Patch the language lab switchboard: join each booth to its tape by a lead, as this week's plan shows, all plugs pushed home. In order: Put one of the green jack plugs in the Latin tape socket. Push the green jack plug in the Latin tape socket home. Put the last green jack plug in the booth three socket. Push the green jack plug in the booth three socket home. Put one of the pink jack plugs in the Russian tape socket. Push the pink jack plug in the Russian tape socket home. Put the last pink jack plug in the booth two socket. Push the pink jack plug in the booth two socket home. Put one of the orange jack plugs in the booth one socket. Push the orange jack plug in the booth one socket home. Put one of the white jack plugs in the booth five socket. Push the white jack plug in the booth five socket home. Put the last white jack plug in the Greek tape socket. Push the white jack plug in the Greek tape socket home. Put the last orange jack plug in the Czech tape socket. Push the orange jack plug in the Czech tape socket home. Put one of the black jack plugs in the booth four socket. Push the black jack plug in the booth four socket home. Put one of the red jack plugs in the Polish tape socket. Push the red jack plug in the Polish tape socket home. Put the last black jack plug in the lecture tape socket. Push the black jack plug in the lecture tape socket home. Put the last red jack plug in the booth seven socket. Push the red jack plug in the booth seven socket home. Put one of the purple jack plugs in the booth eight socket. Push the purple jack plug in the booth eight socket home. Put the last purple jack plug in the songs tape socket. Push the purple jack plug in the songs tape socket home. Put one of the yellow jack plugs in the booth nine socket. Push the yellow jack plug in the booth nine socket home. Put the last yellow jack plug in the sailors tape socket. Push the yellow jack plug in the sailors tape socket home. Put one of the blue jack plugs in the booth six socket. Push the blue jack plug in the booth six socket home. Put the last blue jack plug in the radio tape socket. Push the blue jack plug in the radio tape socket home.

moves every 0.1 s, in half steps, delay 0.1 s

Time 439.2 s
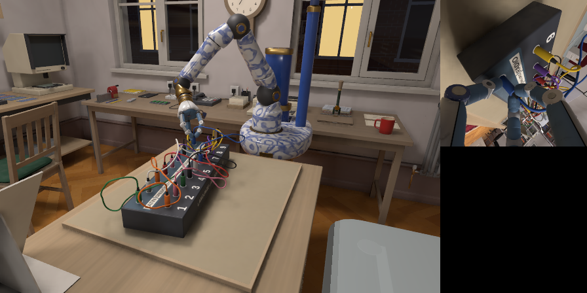C521 R479593517525567431524426437015t500473647i508506645m491506646e520494564

hold
hold
hold
hold
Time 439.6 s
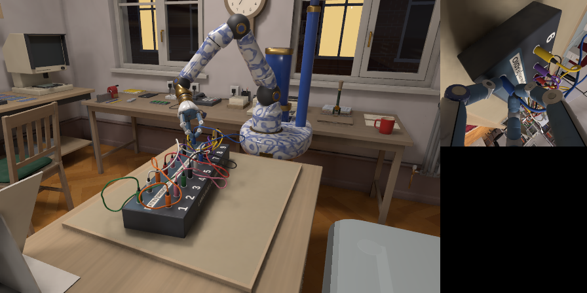C521 R479593517525567431524426437016t500473647i508506645m490506646e520494564

hold
hold
hold
hold
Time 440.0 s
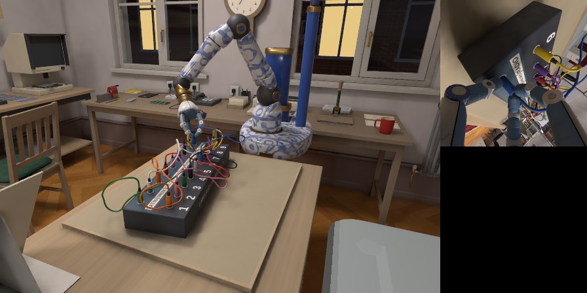C521 R479593517525567431524426437016t500473647i508506645m490506646e520494564

hold
hold
hold
hold
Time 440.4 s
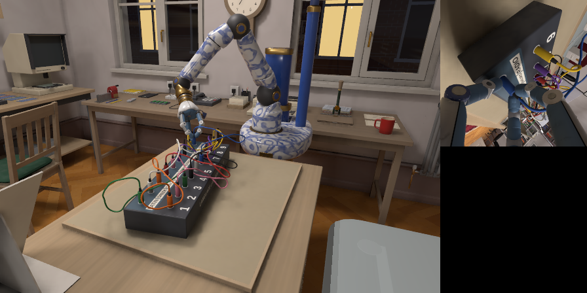C521 R479593517525567431524426437016t500473647i508506645m490506646e520494564

hold
hold
hold
hold
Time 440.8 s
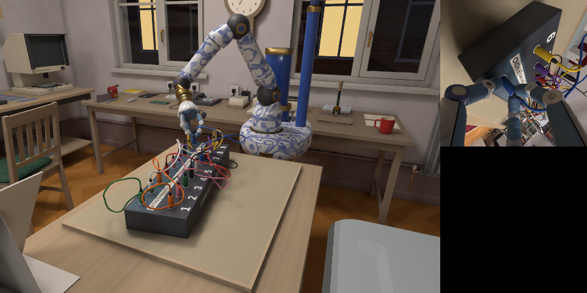C521 R479593517525567431524426437016t500473647i508506645m490507646e520494564

hold
hold
hold
hold
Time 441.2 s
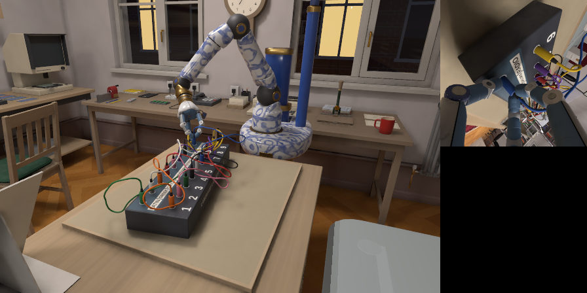C521 R479593517525567431524426437016t500473647i508506645m490507646e520494564

hold
hold
hold
R497502507t500504500i509502500m490505501
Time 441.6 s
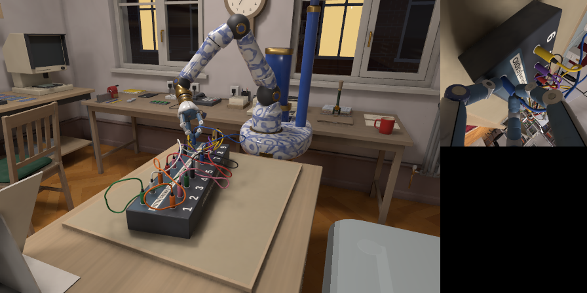C521 R479593517525567431524426437016t500473647i508506645m490507646e520494564

R495490511i516506501m488506501
R496488508i517507501m487506500
R499490503i509505501m494503500
R499492506i501501501m499500500
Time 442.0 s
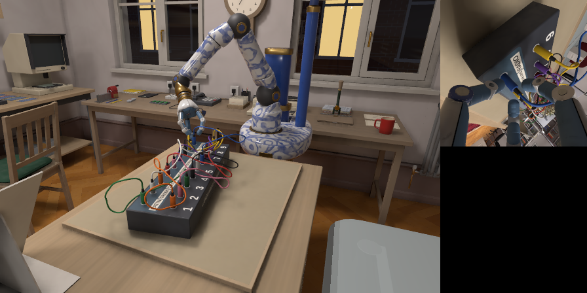C521 R478591518525568431524427436032t500477647i521511646m479512646e521493565

R494488513i497499500m502499500
R489476527
R486466536m502499500
R486460540
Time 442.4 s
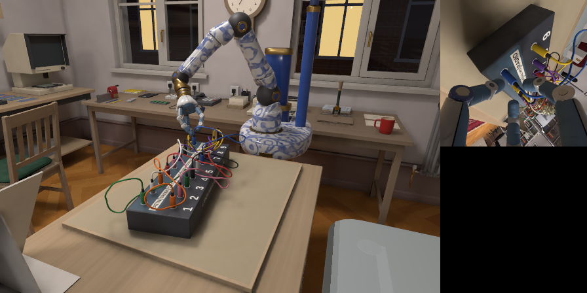C521 R476587522525568431524427436030t500477647i520511647m480511646e522492567

R487462538
R491478523
R496494508
R500500500
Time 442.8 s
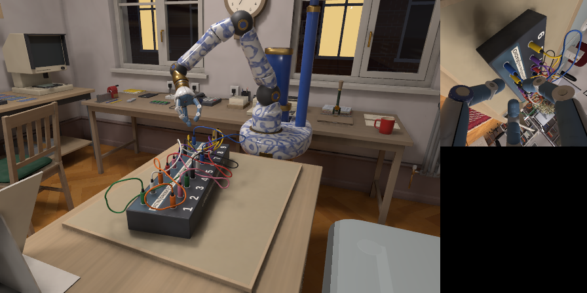C521 R474581529525568431524427436029t500477647i520511646m481511646e524490570

hold
R500498500t500497500i502502500m497502500
R499490506t500492500i507504500m492505500
R496480512t500487500i512507500m488507500
R492464517t500487500i512507500m488507500
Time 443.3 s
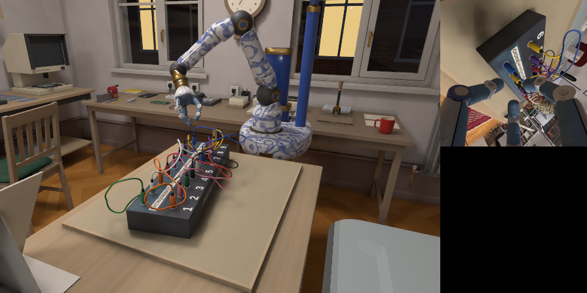C521 R474580529525568431524427436035t500474647i522513646m478512646e524490571

R490450521
R492440524
R492432524i501501500
R493428522
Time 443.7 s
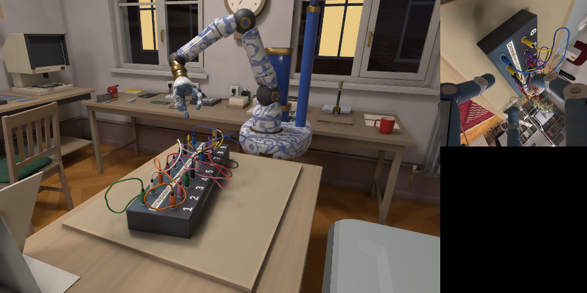C521 R472570534525568432524427436061t500462647i533519647m467519646e528488574

R494430516
R496444512
R498462508
R498480504
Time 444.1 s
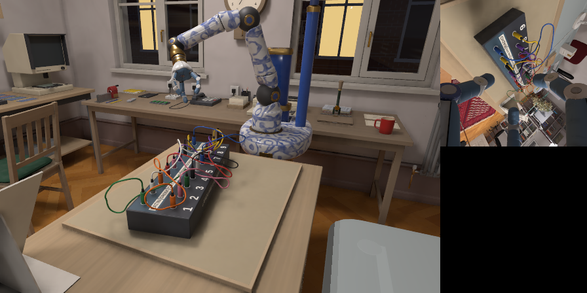C521 R471554538525569432524427436061t500461647i533519647m466519646e532486577

hold
hold
hold
hold
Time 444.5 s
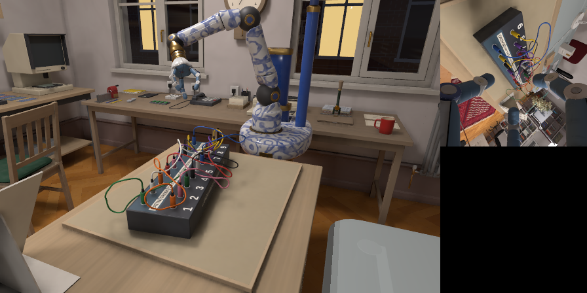C521 R470553538525568432524427436061t500461647i533519647m466519646e532486577

hold
hold
hold
hold
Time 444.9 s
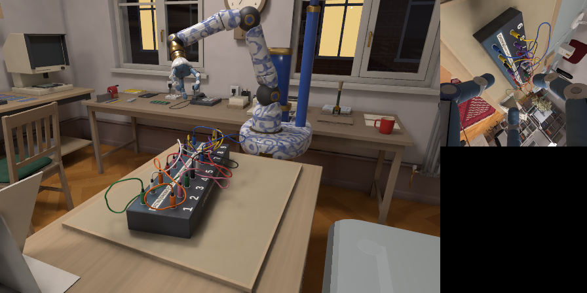C521 R471553538525568431524427436061t500461647i533519647m466519646e532486577

hold
hold
hold
hold
